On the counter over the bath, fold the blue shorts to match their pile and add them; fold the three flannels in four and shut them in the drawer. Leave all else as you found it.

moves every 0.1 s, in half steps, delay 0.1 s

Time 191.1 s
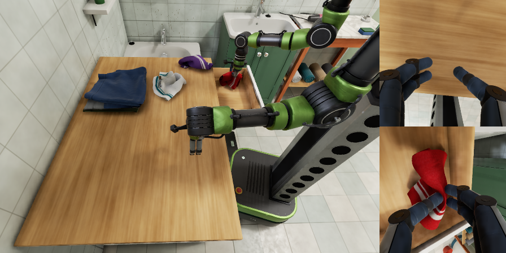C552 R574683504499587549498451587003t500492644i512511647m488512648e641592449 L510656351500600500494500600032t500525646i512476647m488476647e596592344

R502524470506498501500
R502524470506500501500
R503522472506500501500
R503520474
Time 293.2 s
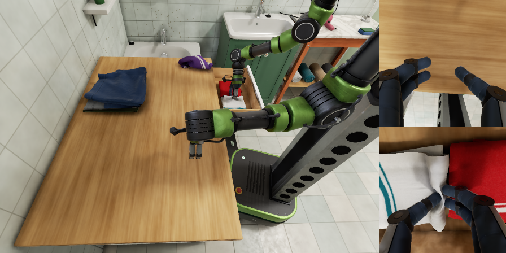C552 R574703473500600495497505600002t500489645i512508646m488508647e627591458 L510654346500600500499500600036t500527646i512474647m488474647e595591343

R502492502t500489501i500512500m500512500
R502486502t500490501i500510500m500510500
R502482502t500496500i500504500m500504500
R502476502
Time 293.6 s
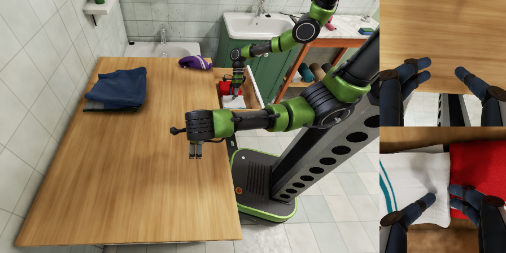C552 R574702473500600495497505600023t500479645i512519646m488519646e628591458 L510654346500600500499500600036t500527646i512474647m488474647e595591343

R502474502502502500500t500501500m500499500
R502472502504502501500
R502470502504502501500
R502466502506502501500
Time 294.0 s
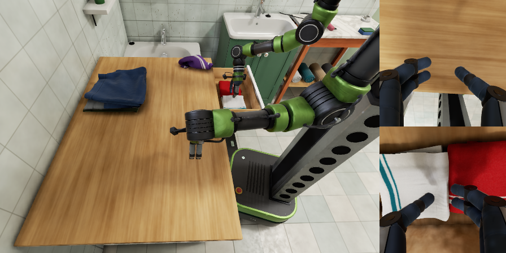C552 R574698474500600496498504600025t500479645i512520646m488520646e632592455 L510654346500600500499500600036t500527646i512474647m488474647e595591343

R501460504508504501500
R501456506508504501500
R502450509508504501500
R502446511508504501500
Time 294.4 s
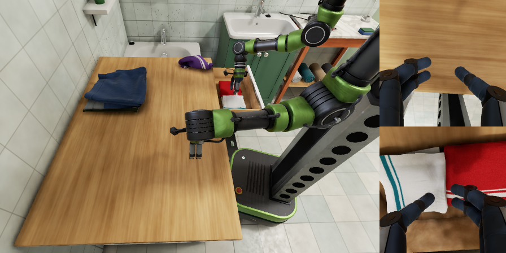C552 R574691475499600500499500600024t500479645i512520646m488520646e637592452 L510654346500600500499500600036t500527646i512474647m488474647e595591343

R501444514508504500500
R496440520506506501500
R491438525506506501500
R486436530506506503500
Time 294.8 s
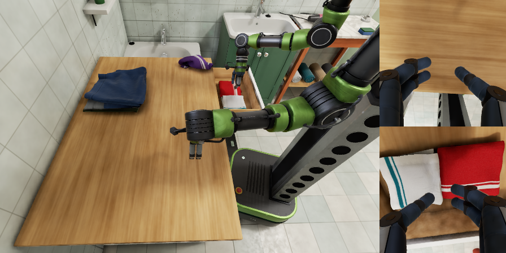C552 R574682477499600504502496600024t500479645i512520646m488520646e641592449 L510654346500600500499500600036t500527646i512474647m488474647e595591343

R481436537506508503500
R476436540505508505500
R471436545503508505500
R467440547503508505500
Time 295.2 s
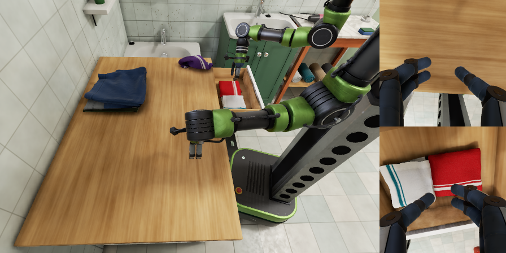C552 R570671483497600507506493600024t500479645i512520646m488520646e642592449 L510654346500600500499500600036t500527646i512474647m488474647e595591343

R465444548502508502500
R463450548500508502500
R458452551498508502500
R454456550498508502500
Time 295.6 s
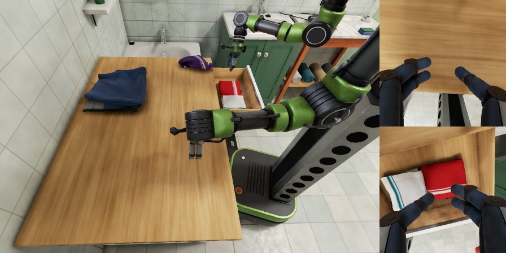C552 R564661491496600508511492599024t500479645i512520646m488520646e637592452 L510654346500600500499500600036t500527646i512474647m488474647e595591343

R450460552498508500500
R450466550496508499500
R449474545496508499500
R450484539496508501500
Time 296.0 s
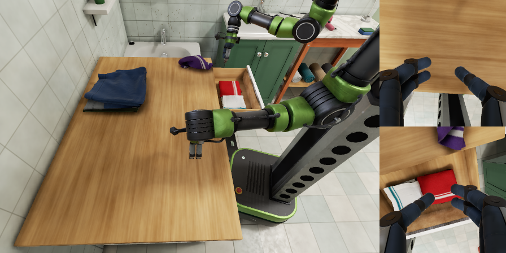C552 R556655500496600507516494599024t500479645i512520646m488520646e628591459 L510654346500600500499500600036t500527646i512474647m488474647e595591343

R451492534496506501500
R452496530496506499500
R454498526494506497500
R455500522
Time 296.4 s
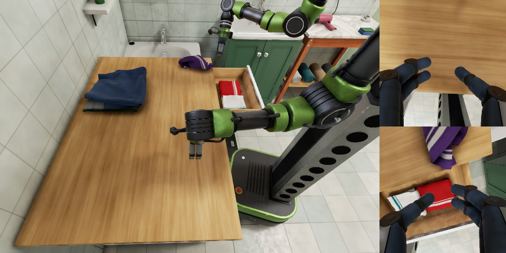C552 R547653506496600504520497598024t500479645i512520646m488520646e619589466 L510654346500600500499500600036t500527646i512474647m488474647e595591343

R460502519494504497500
R463502515496504497500
R469502513496504497500
R476502510
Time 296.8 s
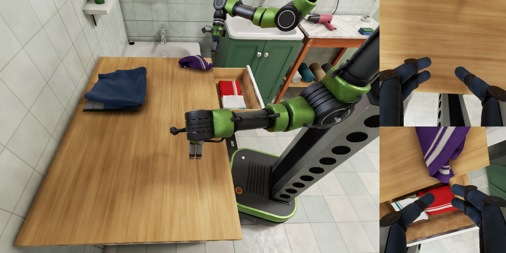C552 R540653510499600501523499597024t500479645i512520646m488520646e611586473 L510654346500600500499500600036t500527646i512474647m488474647e595591343

R487502506
hold
hold
hold
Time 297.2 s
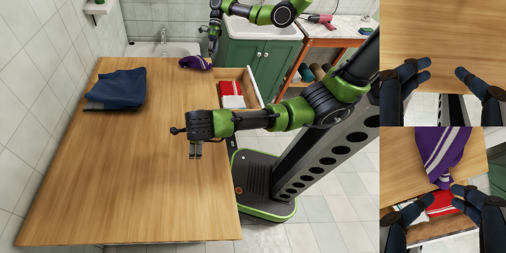C552 R536654511500600500524500597024t500479645i512520646m488520646e608584475 L510654346500600500499500600036t500527646i512474647m488474647e595591343

R502502498t500498500i500502500m500502500
R502506500500502500500
R502514500
R504518503
R506524501500502500500
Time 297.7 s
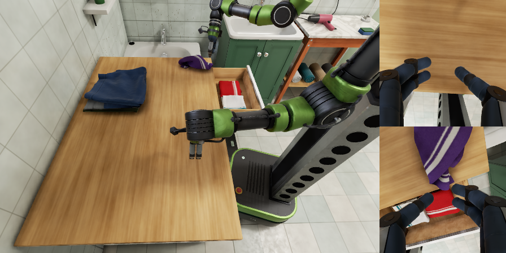C552 R536655512499600500524500597028t500477645i512522646m488522646e608584475 L510654346500600500499500600036t500527646i512474647m488474647e595591343

R506528501500504500500
R506532503
R506536503500504500500
R506538503500504500500
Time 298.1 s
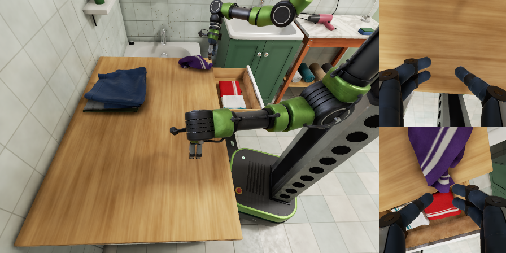C552 R537660512500600500526500597028t500477645i512522646m488522646e607583476 L510654346500600500499500600036t500527646i512474647m488474647e595591343

R506540503500506500500
R506540503
R506538503500504500500
R506534501500504500500
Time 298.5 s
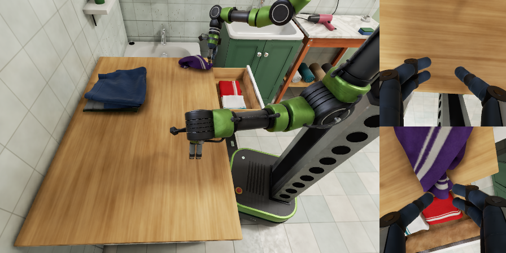C552 R538667513500600500529500596028t500477645i512522646m488522646e606582478 L510654346500600500499500600036t500527646i512474647m488474647e595591343

R506532501500504500500
R506528501500504500500
R506524501
R504518503500502500500
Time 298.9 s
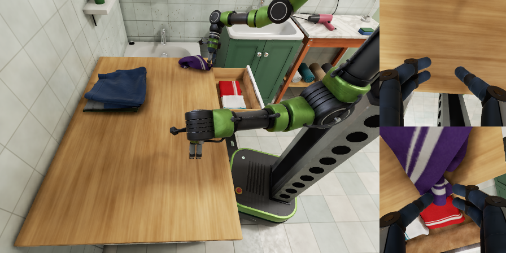C552 R538673513500600500531500595028t500477645i512522646m488522646e604581479 L510654346500600500499500600036t500527646i512474647m488474647e595591343

R502514500
R502508500
hold
hold
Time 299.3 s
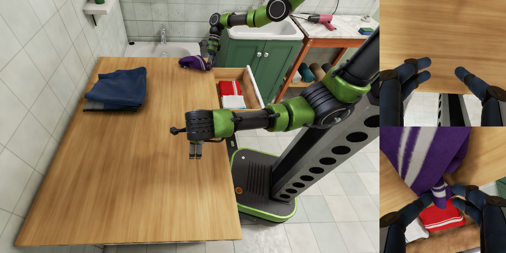C552 R538676513500600500532500595028t500477645i512522646m488522646e603580481 L510654346500600500499500600036t500527646i512474647m488474647e595591343

hold
hold
hold
Rt500505500i500496500m500496500
hold
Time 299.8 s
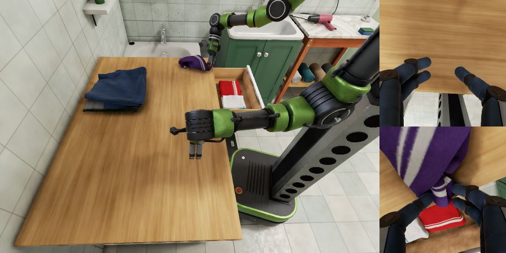C552 R539676513500600500532500595028t500477645i512522646m488522646e603580481 L510654346500600500499500600036t500527646i512474647m488474647e595591343

Ri500496500m500496500
Rt500505500i500496500m500496500
Ri500496500m500496500
Rt500505500i500496500m500496500
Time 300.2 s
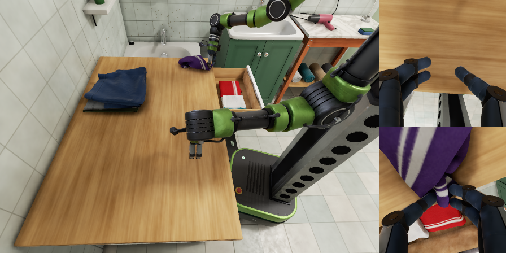C552 R539676513500600500532500595017t500483645i512517646m488517646e603580481 L510654346500600500499500600036t500527646i512474647m488474647e595591343

Rt500505500i500496500m500496500
Rt500505500i500496500m500496500
Rt500505500i500496500m500495500
Rt500505500i500496500m500495500
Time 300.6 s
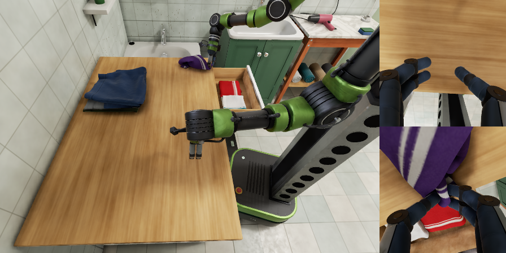C552 R539676513500600500532500595008t500488646i512513646m488513647e603580481 L510654346500600500499500600036t500527646i512474647m488474647e595591343

Rt500506500i500495500m500494500
Rt500502499i500495500m500493499
Ri500494500m500492499
Ri500493500m500492499
Ri500493499m500493499
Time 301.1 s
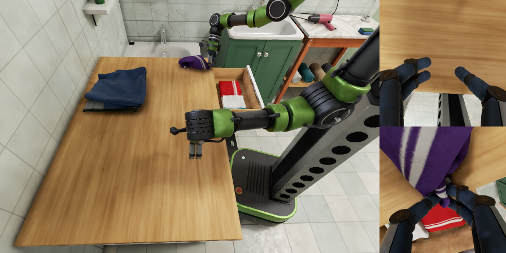C552 R539676513500600500532500595004t500488647i512509647m488509648e603580481 L510654346500600500499500600036t500527646i512474647m488474647e595591343

Ri500492499m500492499
Rt500509497i500494497m500493497
Rt500518492i500487493m500487493
Rt500526487i500481490m500481490
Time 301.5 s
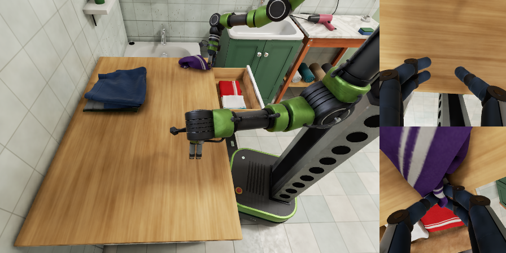C552 R539676513500600500532500595002t500487647i512506648m488505648e603580481 L510654346500600500499500600036t500527646i512474647m488474647e595591343

Rt500527485i500480489m500481489
Ri500481490
Rt500525486
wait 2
R502490498
R504482499500502502500
R505472497
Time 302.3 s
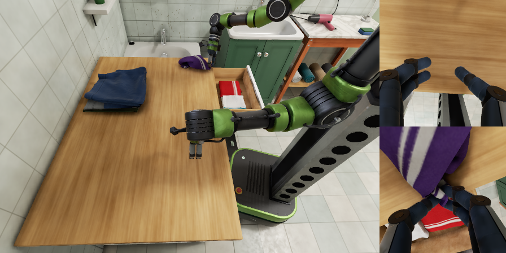C552 R538675513500600500532500595000t500489646i512504647m488504646e603580481 L510654346500600500499500600036t500527646i512474647m488474647e595591343

R505468497
R503464496
R503462494
R501458492502500500500
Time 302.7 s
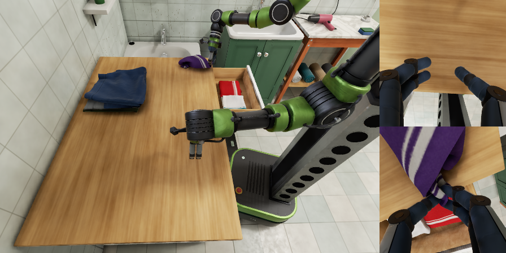C552 R539670513499600500532501595000t500489646i512504647m488504646e606582478 L510654346500600500499500600036t500527646i512474647m488474647e595591343

R502456490
R500452488502498502500
R499450486502498502500
R496446479503498505500
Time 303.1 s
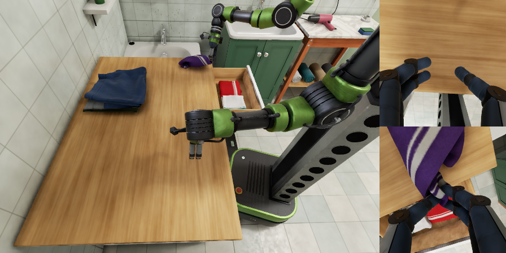C552 R539663511499600501532500595000t500489646i512504647m488504646e609584475 L510654346500600500499500600036t500527646i512474647m488474647e595591343

R492444476505498505500
R489442470505498505500
R486440467505498505500
R483440462503498507500
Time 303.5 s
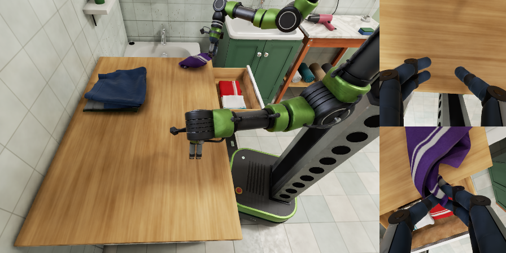C552 R537653507496600503531498595000t500489646i512504647m488504646e613587471 L510654346500600500499500600036t500527646i512474647m488474647e595591343

R483440462503496507500
R481440460501496506500
R481440460501496506500
R478440455500496508500
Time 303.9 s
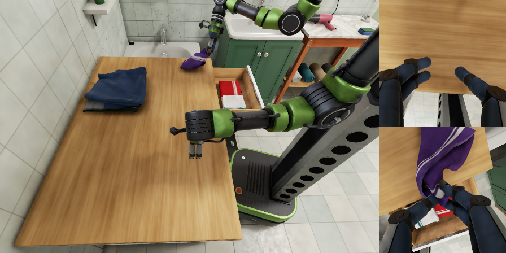C552 R533643501492600505529497596000t500490646i512504647m488504646e615588467 L510654346500600500499500600036t500527646i512474647m488474647e595591343

R476440453500498508500
R475440449500496508500m500482491
R473438446499496508500
R470438444498496510500
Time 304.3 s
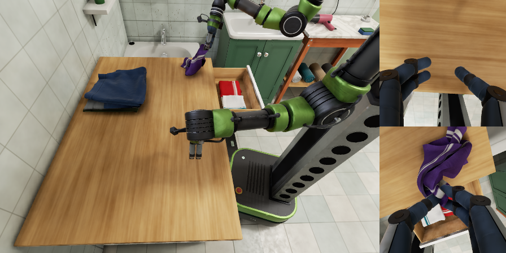C552 R529633493488599506527498596000t500490645i512504647m488504646e615588465 L510654346500600500499500600036t500527646i512474647m488474647e595591343

R468440441500498510500
R467440439500498510500
R467442437500496510500
R465442435500496510500
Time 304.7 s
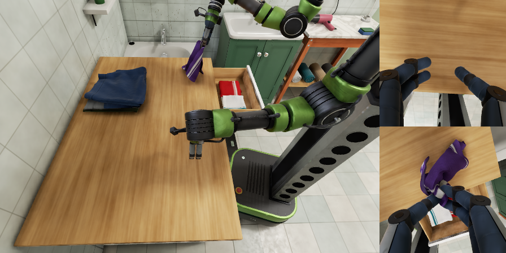C552 R523623483482598505526499597000t500490645i512504647m488504646e614588462 L510654346500600500499500600036t500527646i512474647m488474647e595591343

R465446435500496510500
R466448433500496510500
R468448433498496510500
R468450433499496508500
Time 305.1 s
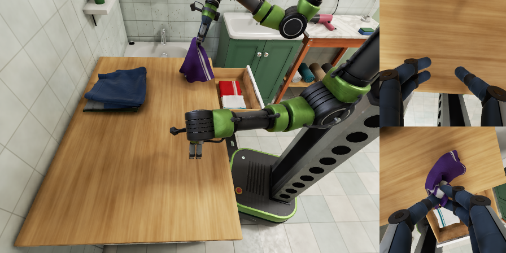C552 R516613471477597505523500597000t500490645i512504647m488504646e611588460 L510654346500600500499500600036t500527646i512474647m488474647e595591343

R470450431499496508500
R470452431500496508500
R470454429498496510500
R469454429498496510500
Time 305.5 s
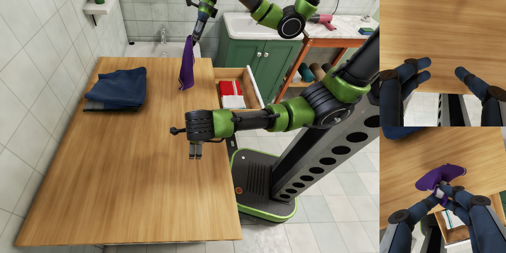C552 R510605460472596505521501598000t500490645i512504647m488504646e608587458 L510654346500600500499500600036t500527646i512474647m488474647e595591343

R470458429497496507500
R472460430499496508500
R472462430497496507500
R474464432497494507500
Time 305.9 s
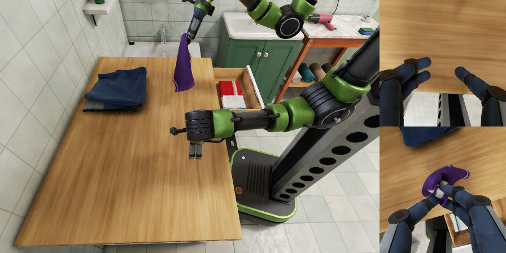C552 R504598447468595503519503598000t500490645i512504647m488504646e603585455 L510654346500600500499500600036t500527646i512474647m488474647e595591343

R476466432497494507500
R478468435
R480472435499496506500
R481474437497496506500
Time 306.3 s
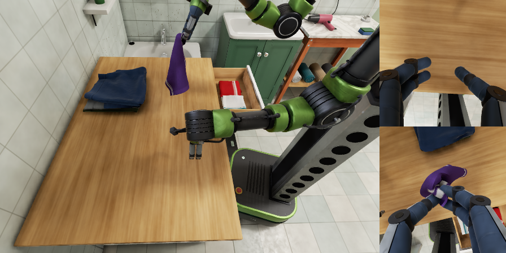C552 R500593436464593501516505599000t500490645i512504647m488504646e599584452 L510654346500600500499500600036t500527646i512474647m488474647e595591343

R483478440497496506500
R486480443497496506500
R486482444497496506500
R488484445
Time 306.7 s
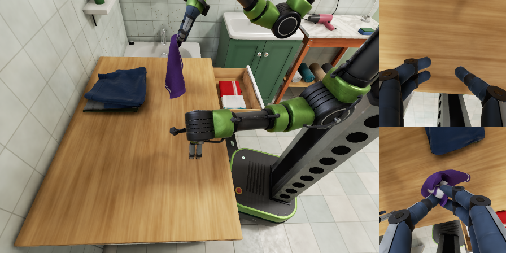C552 R496589425462592499514507599000t500490646i512504647m488504646e595582449 L510654346500600500499500600036t500527646i512474647m488474647e595591343

R489486449497496504500
R491486451497496504500
R492486456497496504500
R494488458498496502500
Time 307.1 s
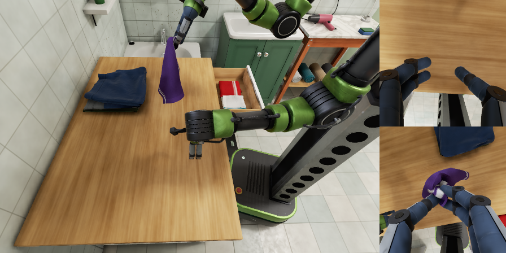C552 R493587416460592497511508599000t500490646i512504647m488504646e593580446 L510654346500600500499500600036t500527646i512474647m488474647e595591343

R495490460498498502500
R496492465498498502500
R496492469498498502500
R497494473498498502500
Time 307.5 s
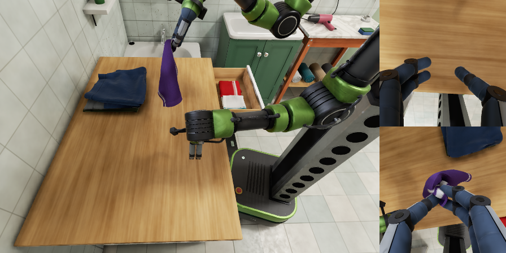C552 R492585409459591495510509599000t500490646i512504647m488504646e591579443 L510654346500600500499500600036t500527646i512474647m488474647e595591343

R499494475498498502500
hold
hold
hold
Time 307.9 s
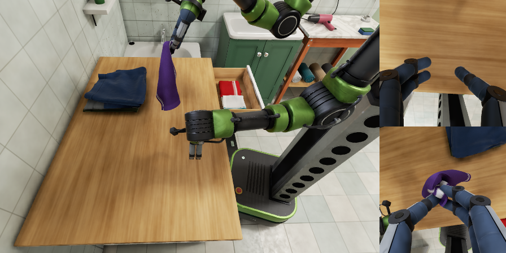C552 R491585405459591494509510599000t500490646i512504647m488504646e590578441 L510654346500600500499500600036t500527646i512474647m488474647e595591343

hold
hold
hold
R504498503
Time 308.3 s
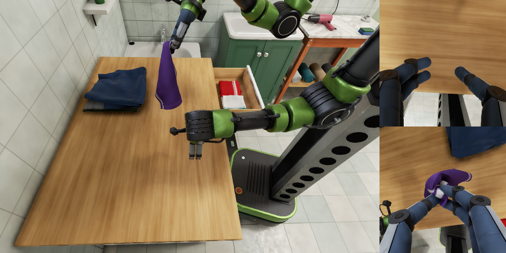C552 R491585405459591494509510599000t500490646i512504647m488504646e590578441 L510654346500600500499500600036t500527646i512474647m488474647e595591343

hold
hold
hold
R504498503
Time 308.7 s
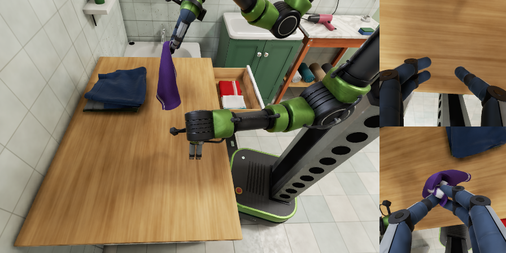C552 R491585405459591494509510599000t500490646i512504647m488504646e590578441 L510654346500600500499500600036t500527646i512474647m488474647e595591343

hold
hold
hold
hold
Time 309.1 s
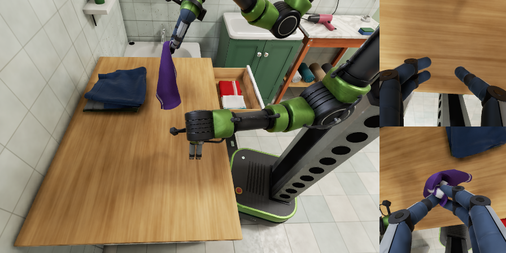C552 R491585406459591494509510599000t500490646i512504647m488504646e590578441 L510654346500600500499500600036t500527646i512474647m488474647e595591343

hold
hold
hold
hold
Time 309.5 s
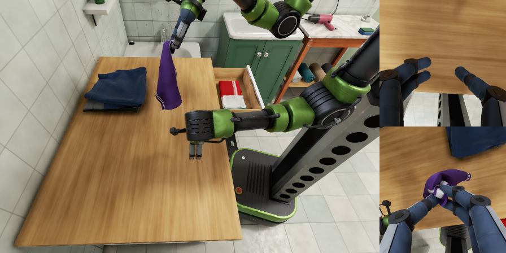C552 R491585406459591494509510599000t500490646i512504647m488504646e590578441 L510654346500600500499500600036t500527646i512474647m488474647e595591343

hold
hold
hold
R507504505500498500500
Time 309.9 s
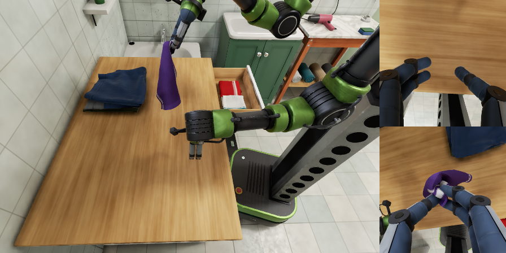C552 R491585406459591494509510599000t500490646i512504647m488504646e590578441 L510654346500600500499500600036t500527646i512474647m488474647e595591343

R511510508500498498500
R514518511
R516522513503498496500
R518526514503498496500
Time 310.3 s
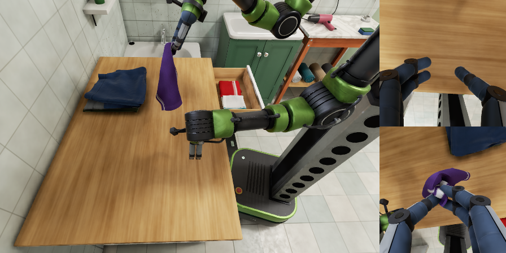C552 R492587407460591494508510599000t500490646i512504647m488504646e591579442 L510654346500600500499500600036t500527646i512474647m488474647e595591343

R519528516503498494500
R521532518
R525532521501500494500
R528532524503500494500
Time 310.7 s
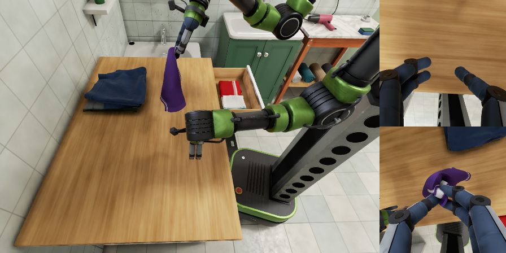C552 R495592409463593495507508599000t500490646i512504647m488504646e593580443 L510654346500600500499500600036t500527646i512474647m488474647e595591343

R532530526503500494500
R535532529503500494500
R537530531503502494500
R538530534503504494500
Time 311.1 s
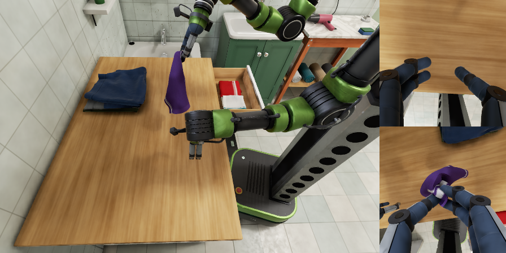C552 R500598413466594497508506599000t500490645i512504647m488504646e598583445 L510654346500600500499500600036t500527646i512474647m488474647e595591343

R540528534503504494500
R542530536
R542528536501502494500
R540528536501502494500
